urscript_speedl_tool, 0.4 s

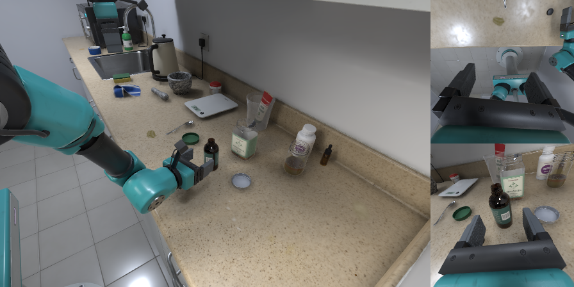R -40 445 500, 63 13 77, 78 -1 -63, 72. L -291 164 687, 0 100 0, 38 0 -93, 94. Camera 518, 1 61 80, 100 -2 0

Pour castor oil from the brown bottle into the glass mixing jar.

speedl(in_tool([-0.036, -0.008, 0.104, -0.02, -0.01, -0.01]), a=5) # right
rq_move(60) # right
speedl(in_tool([0.000, 0.000, 0.000, 0.00, 0.00, 0.00]), a=5) # left
rq_move(0) # left
